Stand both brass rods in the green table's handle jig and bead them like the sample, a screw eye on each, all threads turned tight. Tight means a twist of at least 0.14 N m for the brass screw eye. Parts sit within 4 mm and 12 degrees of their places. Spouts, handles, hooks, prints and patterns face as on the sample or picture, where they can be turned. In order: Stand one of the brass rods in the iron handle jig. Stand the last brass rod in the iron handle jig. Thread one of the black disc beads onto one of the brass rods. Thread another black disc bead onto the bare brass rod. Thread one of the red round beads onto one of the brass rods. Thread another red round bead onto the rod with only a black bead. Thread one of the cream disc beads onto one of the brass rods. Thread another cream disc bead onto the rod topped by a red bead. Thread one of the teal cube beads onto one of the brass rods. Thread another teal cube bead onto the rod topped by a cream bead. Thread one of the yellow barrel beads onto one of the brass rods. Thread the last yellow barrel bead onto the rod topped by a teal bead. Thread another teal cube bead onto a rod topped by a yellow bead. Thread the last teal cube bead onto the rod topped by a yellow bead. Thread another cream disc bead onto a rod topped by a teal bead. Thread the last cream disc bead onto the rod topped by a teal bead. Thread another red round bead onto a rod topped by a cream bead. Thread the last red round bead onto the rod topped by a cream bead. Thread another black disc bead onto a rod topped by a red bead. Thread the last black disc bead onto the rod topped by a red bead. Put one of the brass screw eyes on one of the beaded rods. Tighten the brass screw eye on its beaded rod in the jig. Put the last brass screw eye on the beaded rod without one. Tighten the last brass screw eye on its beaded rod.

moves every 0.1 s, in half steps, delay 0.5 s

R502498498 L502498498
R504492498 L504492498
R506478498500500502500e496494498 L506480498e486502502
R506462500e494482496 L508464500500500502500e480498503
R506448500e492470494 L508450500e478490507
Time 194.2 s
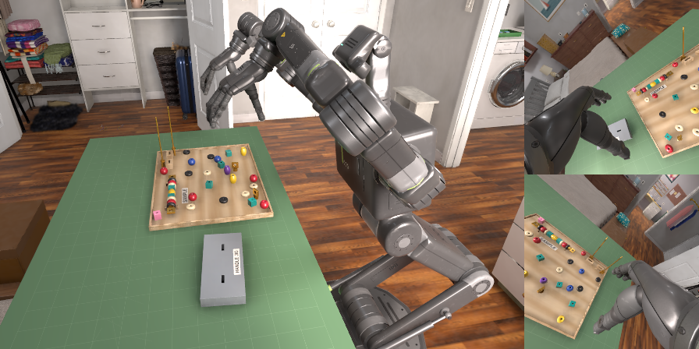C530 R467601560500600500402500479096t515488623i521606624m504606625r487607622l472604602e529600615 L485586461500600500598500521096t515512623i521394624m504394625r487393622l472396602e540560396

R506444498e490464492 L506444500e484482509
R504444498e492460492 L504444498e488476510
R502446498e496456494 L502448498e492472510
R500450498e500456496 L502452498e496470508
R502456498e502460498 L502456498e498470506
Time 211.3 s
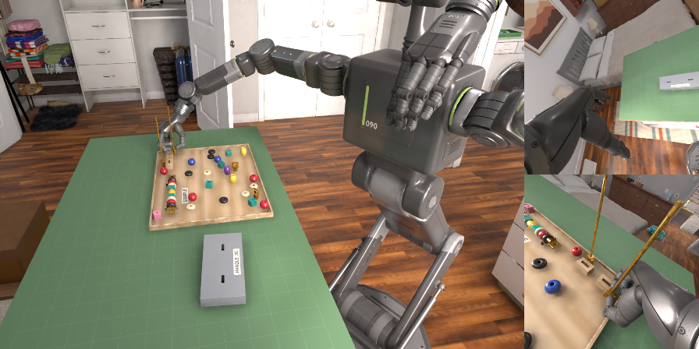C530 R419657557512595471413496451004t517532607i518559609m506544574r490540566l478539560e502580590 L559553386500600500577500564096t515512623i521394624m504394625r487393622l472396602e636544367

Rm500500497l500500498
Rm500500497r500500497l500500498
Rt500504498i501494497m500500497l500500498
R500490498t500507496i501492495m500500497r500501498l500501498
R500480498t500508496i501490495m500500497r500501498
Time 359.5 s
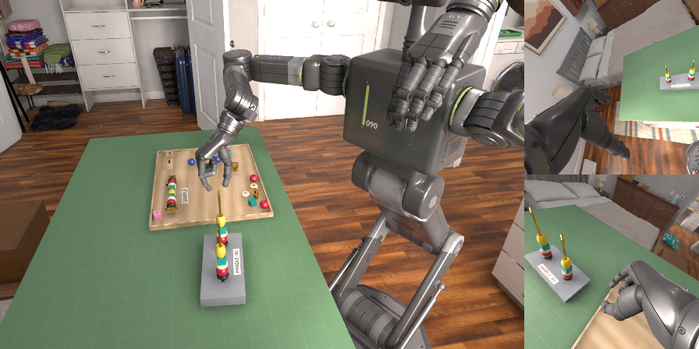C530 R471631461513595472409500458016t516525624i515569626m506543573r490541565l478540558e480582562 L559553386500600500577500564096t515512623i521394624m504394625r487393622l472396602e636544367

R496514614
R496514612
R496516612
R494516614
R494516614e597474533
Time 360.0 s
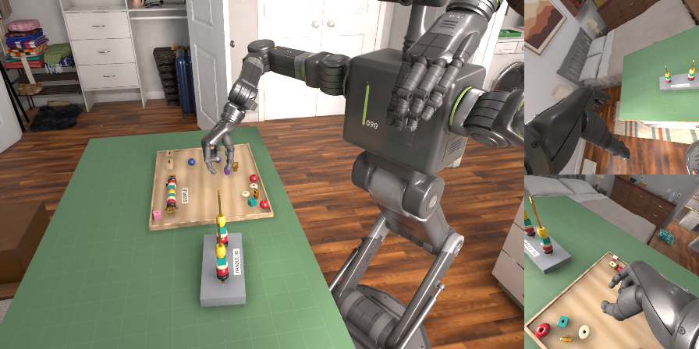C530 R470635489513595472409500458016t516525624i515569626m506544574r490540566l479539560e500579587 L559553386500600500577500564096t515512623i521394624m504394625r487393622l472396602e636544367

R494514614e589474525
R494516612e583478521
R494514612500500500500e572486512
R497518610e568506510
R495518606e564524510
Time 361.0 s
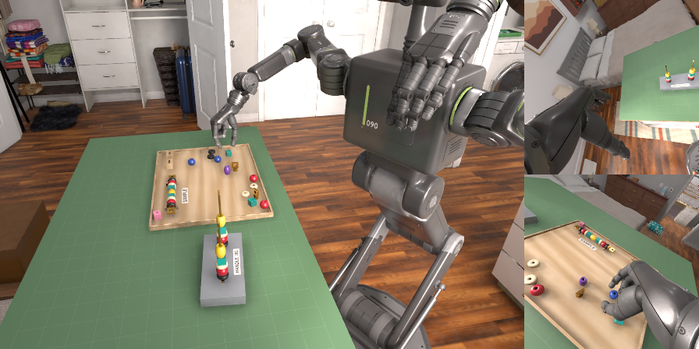C530 R469643544512595472409500459016t515525624i515569626m506544574r490540566l479539560e545571607 L559553386500600500577500564096t515512623i521394624m504394625r487393622l472396602e636544367

hold
hold
hold
R498500498500502500500
R498506498
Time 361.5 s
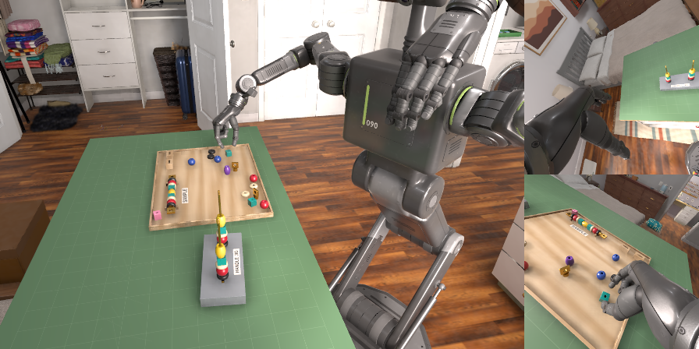C530 R469649556513595471409500459016t515525624i515569626m506544574r490540566l479539560e551577608 L559553386500600500577500564096t515512623i521394624m504394625r487393622l472396602e636544367

R500516496
R500524496500502500500
R498528496
R498526498
R500520498
R500512498
hold
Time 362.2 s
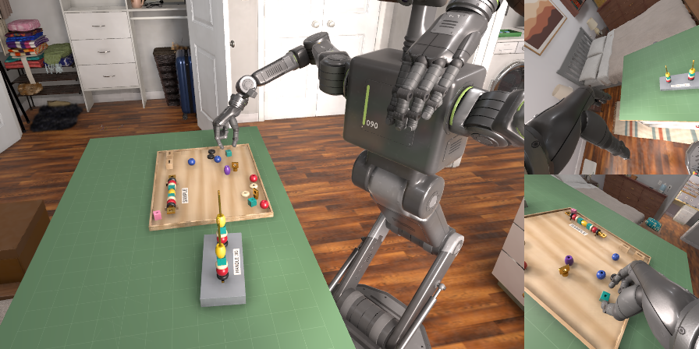C530 R469651556512595471409500459016t515525624i515569626m506544574r490540566l479539560e551577608 L559553386500600500577500564096t515512623i521394624m504394625r487393622l472396602e636544367

hold
hold
hold
hold
R498500496
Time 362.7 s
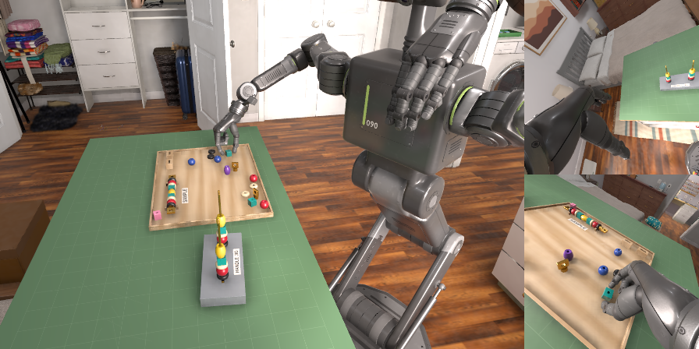C530 R469656556512595471408500460016t515525624i515569626m506544574r490540566l479539560e549579608 L559553386500600500577500564096t515512623i521394624m504394625r487393622l472396602e636544367

R498500494
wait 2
R500498498
hold
Rt500505500i500495500
hold
Ri500494500
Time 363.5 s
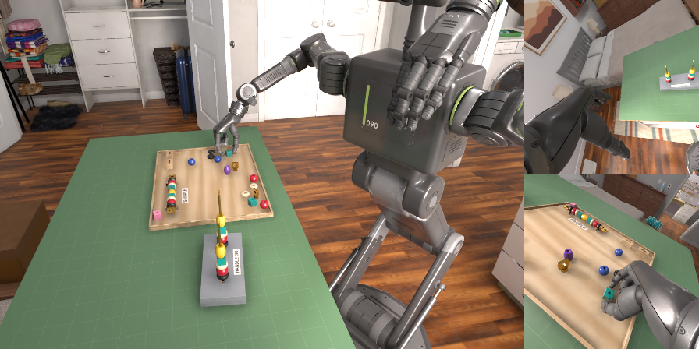C530 R469657555512595471408500460016t515525624i515569626m506544574r490540566l479539560e549579608 L559553386500600500577500564096t515512623i521394624m504394625r487393622l472396602e636544367

Rt499504500i500494500
Ri500494500
Rt499501500
Rt501504499i501495498
Rt501509498i501491497m500500497r500501498l500500498
Rt502512496i502489496r500500497
Rm500500497r500500497l501500497
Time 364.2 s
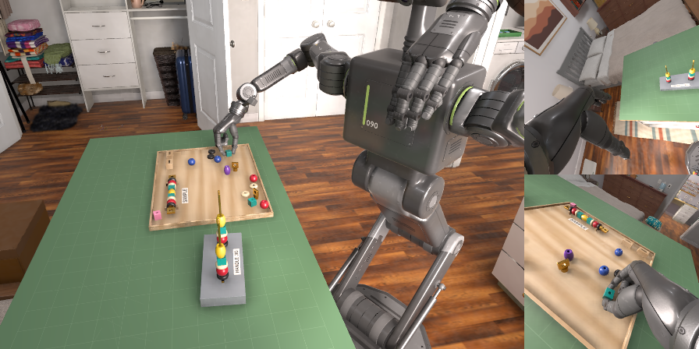C530 R469657555512595471408500460008t515530624i516563626m506544574r490540566l479539560e549579608 L559553386500600500577500564096t515512623i521394624m504394625r487393622l472396602e636544367

R498488498t501513496i502488496m500500497r500500497
R498472498t501512497m500500497r500500497l501501497
R500454486m500500497r500500497
R503446462502502498500
R504444432502504500500m500500497r500501497l500500498e482456495
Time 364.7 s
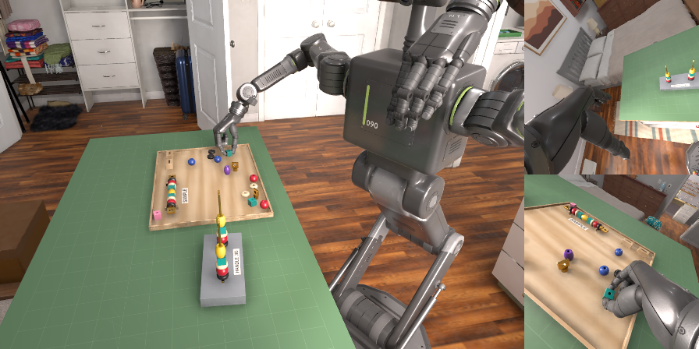C530 R469657555512595471408500460006t515531624i516560625m506544572r490540564l479539558e549579608 L559553386500600500577500564096t515512623i521394624m504394625r487393622l472396602e636544367

R505452406500506500500e466454493
R505456390500506500500m500500497l500500498e456466493
R508460386498508500500m500500497r499501498l500501499e448486490
R508460386498508500500e446512492
R508460388498508500500e438530490
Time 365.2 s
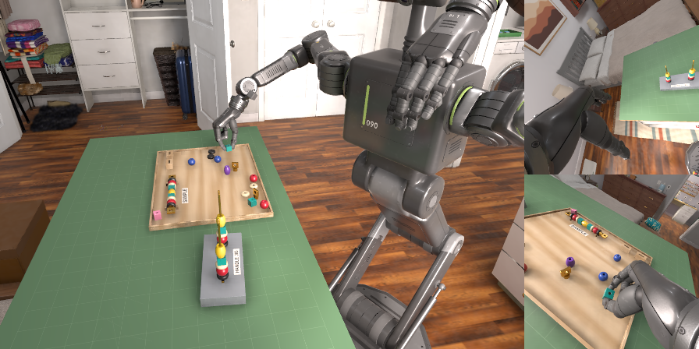C530 R469649553512595472408500461006t515531624i516560625m506544568r490540560l479540554e549575608 L559553386500600500577500564096t515512623i521394624m504394625r487393622l472396602e636544367

R506458388500508500500m500501499r500502499l500501499
R506458388500508500500
R506458386500508500500
R506460388498508500500
R508460388498508500500
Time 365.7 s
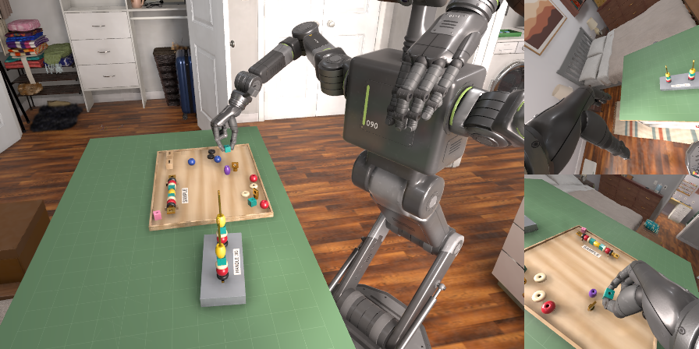C530 R470639528510595471406500465006t515531624i516560625m507544564r490541557l479541552e538569606 L559553386500600500577500564096t515512623i521394624m504394625r487393622l472396602e636544367

R508460386500508498500
R508460386500506498500
R506460386500506500500
R508460386500506500500
R508460388500508500500e412492369
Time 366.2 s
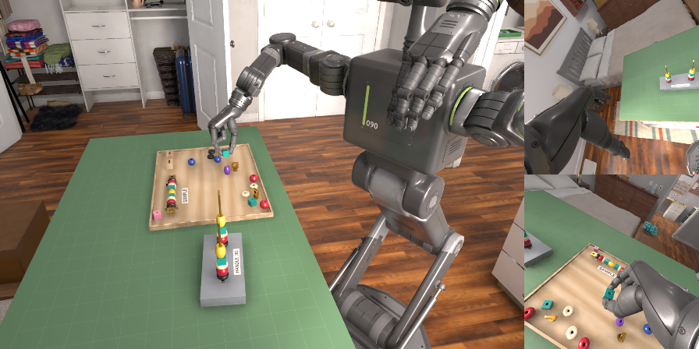C530 R472629502508595471404500471006t515531624i516560625m507545563r490543556l478542551e516576598 L559553386500600500577500564096t515512623i521394624m504394625r487393622l472396602e636544367

R510460388500508500500
R510460388500508500500
R510460388500506500500
R508458388500506500500
R507460390500506500500
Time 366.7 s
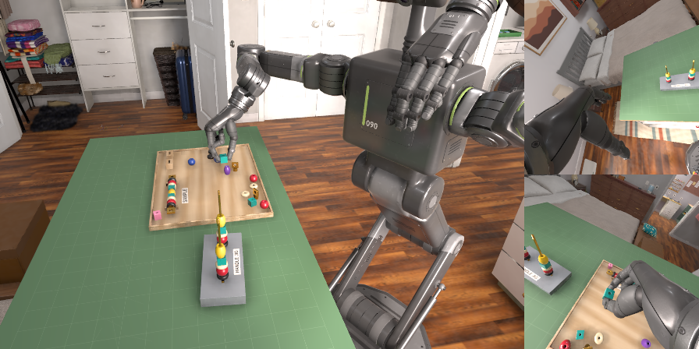C530 R473620475507595470403500477006t515531624i516560625m507545563r490543556l478542551e488580574 L559553386500600500577500564096t515512623i521394624m504394625r487393622l472396602e636544367

R507460390500508502500e490472372
R509466390498508502500e500470378
R510478388498508502500
R509498392498506500500
R507518400500506500500
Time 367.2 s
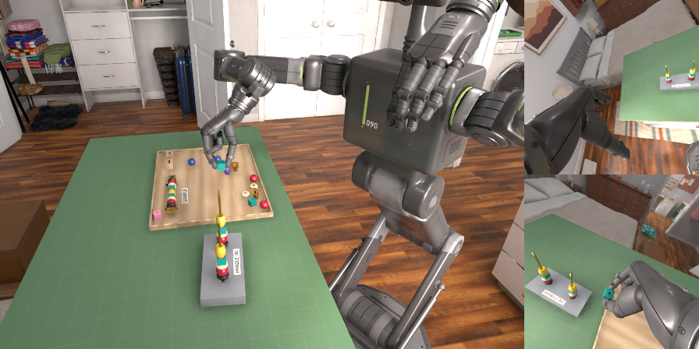C530 R475610448506595470402500483006t515531624i516560625m507545563r490543556l478542551e474576542 L559553386500600500577500564096t515512623i521394624m504394625r487393622l472396602e636544367

R505528416
R504522434
R503512458
hold
hold
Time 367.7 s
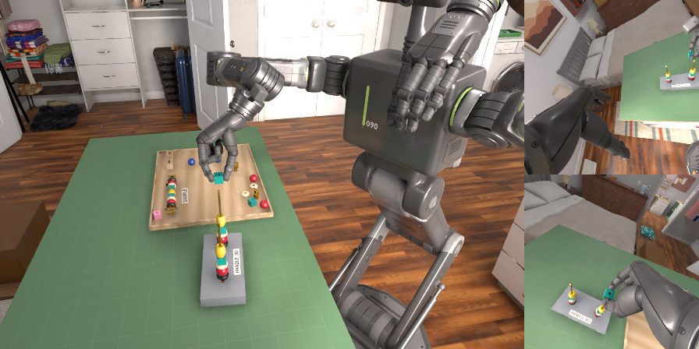C530 R477604421503595469401500489006t515531624i516560625m507545563r490543556l478542551e474571512 L559553386500600500577500564096t515512623i521394624m504394625r487393622l472396602e636544367

R500498504
hold
R500498500
R500500486500494500500
R501500474500488500500
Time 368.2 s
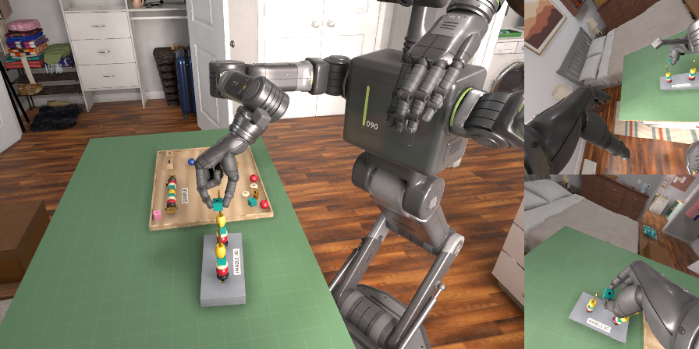C530 R478608406503595470400500490006t515531624i516560625m507545563r490543556l478542551e477574498 L559553385500600500577500564096t515512623i521394624m504394625r487393622l472396602e636544367

R501504472500486500500
R501506482498486500500
R500508492498490500500
R498508500e500498500
R498510504
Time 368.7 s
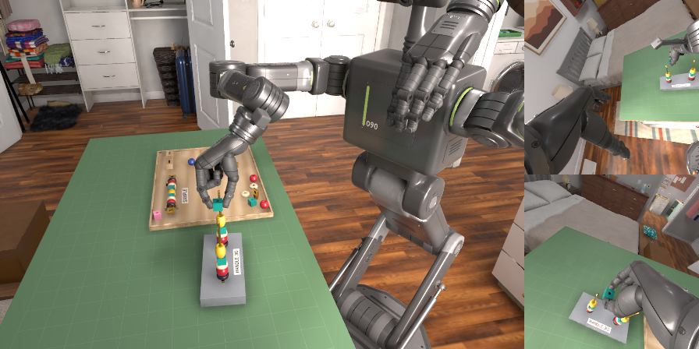C530 R478609405503595470401500489006t515531624i516560625m507545563r490543556l478542551e477574498 L559553386500600500577500564096t515512623i521394624m504394625r487393622l472396602e636544367

R500512504
R502510502
hold
hold
hold
